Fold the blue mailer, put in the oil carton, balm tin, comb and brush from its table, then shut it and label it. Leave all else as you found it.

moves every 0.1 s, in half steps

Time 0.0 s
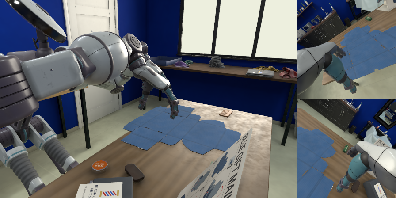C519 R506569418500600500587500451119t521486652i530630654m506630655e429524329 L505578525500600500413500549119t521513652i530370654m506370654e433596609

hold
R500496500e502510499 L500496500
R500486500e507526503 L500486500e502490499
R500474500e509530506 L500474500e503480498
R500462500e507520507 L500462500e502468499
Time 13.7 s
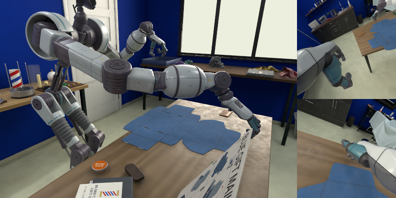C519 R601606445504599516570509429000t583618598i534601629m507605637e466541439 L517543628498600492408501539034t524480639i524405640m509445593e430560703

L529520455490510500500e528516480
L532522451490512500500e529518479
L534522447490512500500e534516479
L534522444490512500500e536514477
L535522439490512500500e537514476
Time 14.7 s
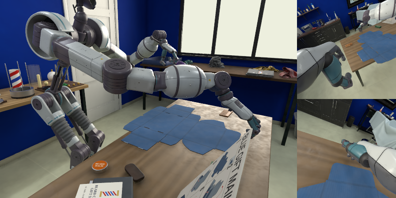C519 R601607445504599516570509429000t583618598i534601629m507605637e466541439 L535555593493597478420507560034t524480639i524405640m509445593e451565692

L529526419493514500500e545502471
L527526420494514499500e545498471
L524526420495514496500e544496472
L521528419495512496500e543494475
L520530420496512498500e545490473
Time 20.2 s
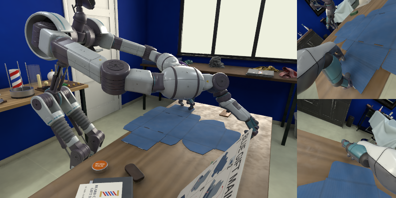C519 R599609445504599515569508428000t583618598i534601629m507605637e465543438 L558613533502600497455503589034t523479637i523405640m509445593e500539660

R504528499
R507524500 Lt499500504
R507524500 Li499498503
R506518498 Lt499499504
Li499497503
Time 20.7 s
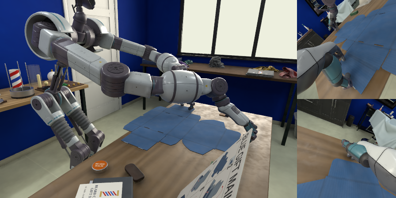C519 R599613445505599515569508428000t583618598i534601629m507605637e465545439 L558612533502600497455504589034t523480637i523406640m509445593e500539660

L500550503501502502500i499497502
Li499496502
Lt499499503
hold
R500508503 Lt499498503
R491506509m500500501 Lt500498503i499496502
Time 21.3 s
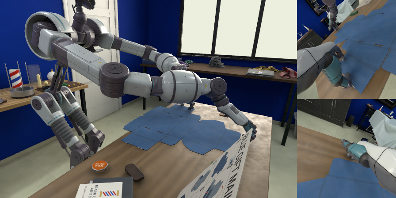C519 R598613446505599515569508428000t583618598i534601629m507605637e464545439 L558612533503600497455504589033t523479637i523405640m509445593e499539660

R488504511
R490504510e489496484 Lt500498502
R496506505
R502506503 Li499496502
Rm500494499 L501550502i499495502
hold
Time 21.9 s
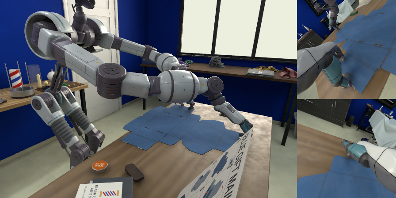C519 R595613447505599515569508428000t583618598i534601629m507610639e461545435 L558613533503600497455504589033t522479637i523405640m509445593e499539660

Rm500492498
R506502501m500491498 Lt501497502
R504496499501502502500m500490497
R506484501
R505472504m500490497 Lt500497501
R500456507m500490498
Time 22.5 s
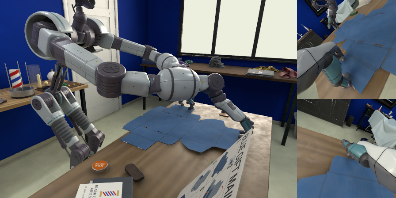C519 R595608447505599515569508428000t583618598i534601629m507608637e461543434 L558613533503600497455504589033t522479637i523405640m509445593e499539660

R497442510
R492430513m500489498e494468475 Lt500497502i499495503
R487420519e492464471 Lt500497502i499494503
R478414525m499492499e489466471 Lt500498502
R472410522m500504501e487464470 Lt499498502i499494504
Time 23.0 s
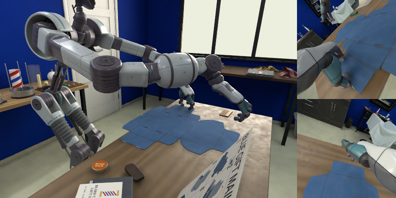C519 R590587451505599515569508428000t583618598i534601629m507597635e459536427 L558613533503600496455505589031t521477636i523404639m509445593e499539660

R466412524503494505500m500507502e484464470
R458416527505490507500m500507501e483466468 Lt499499502
R453420531506486508500m500504501e481468469
R446424535507486510500e479470471
R440426540507486510500e479472471
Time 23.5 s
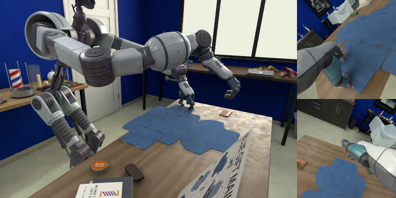C519 R576563459501598519574512434000t583618598i534601629m507605637e453528418 L558613533503600496455505589032t521477636i523405640m509445593e499539660

R432432545507484510500e478476472 Lt498499502
R426442547508484511500e477480474 Li499493504
R422450552507484510500e478482476
R418468557e479492481
R418480560502496506500e481498484 Lt497499502
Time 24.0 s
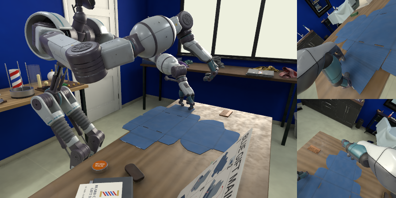C519 R553547473493597522581518444000t583618598i534601629m507605638e446523410 L558613533503600496455505589031t521477636i523405640m509445593e499539661

R416490564e484502487
R419498562e489504491 Lt498500502
R450502537 Li498492505
hold
R507506500 Lt498501502
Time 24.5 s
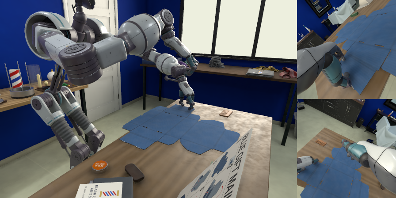C519 R536545485492597522581519444000t583618598i534601629m507605638e443524408 L558613532503600495455506589031t520476636i523405640m509445593e499539661

Lt498501502i498491504
Lt498501502i498490504
hold
R510506498 Lt498502502
R514510495 Li498489504
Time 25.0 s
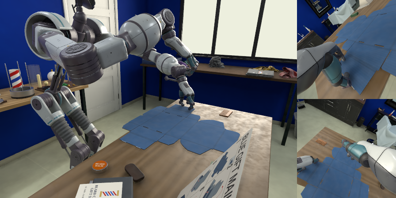C519 R536545485491597523581520444000t583618598i534601629m507605638e444524408 L558613532504600495455506589031t520477636i523406640m509445593e499539661

hold
R510508498
Lt498503502
Li498488503
R510508498
R538528485500502500500
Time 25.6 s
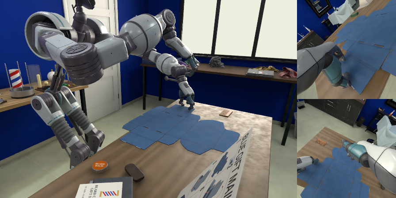C519 R537546485492597523581520444000t583618598i534601629m507605638e444524408 L558613532503600495455506589031t520476636i523405640m509445593e499539661

R580558468499506498500 Lt498504502i498488503
R603580459498510497500e522524524
R608584456497510495500e524522527 Lt498505502i498488504
R605584455497510495500e526522530
R604584454497512495500e529524534 Lt497505502i498487504
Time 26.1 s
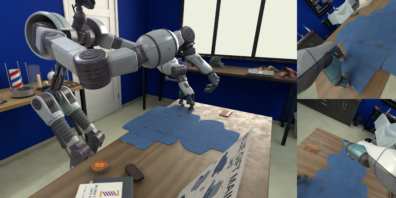C519 R563565474495598521576517437000t583618598i534601629m507605638e450530415 L558613532503600495455506589031t520477636i523405640m509445593e499539661

R602588453495512493500e528526536
R602590453495510493500e530524540
R598590451495510493500 Li498486504
R594592446495510493500
R592594443497510492500
